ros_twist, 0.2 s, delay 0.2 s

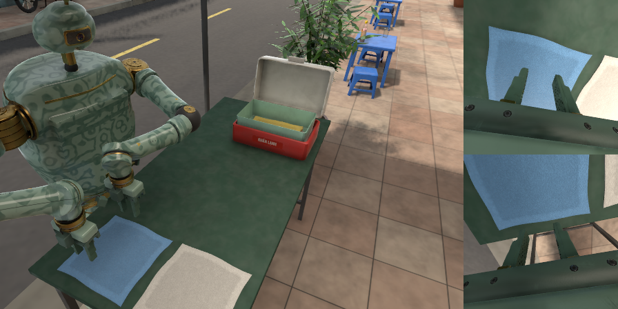R 383 -284 126, 0 1 -100, 99 13 0, 40. L 361 -104 124, 1 0 -100, 99 13 1, 40. Base. Camera 998 -529 854, -43 69 -59, 84 54 2

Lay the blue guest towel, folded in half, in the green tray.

right_twist: {linear: {x: -0.009, y: 0.015, z: -0.156}, angular: {x: 0.00, y: 0.00, z: 0.00}}
right_gripper: {position: 0.040}
left_twist: {linear: {x: 0.003, y: 0.017, z: -0.158}, angular: {x: 0.00, y: 0.00, z: 0.00}}
left_gripper: {position: 0.040}
cmd_vel: {linear: {x: 0.000, y: 0.000}, angular: {z: 0.00}}
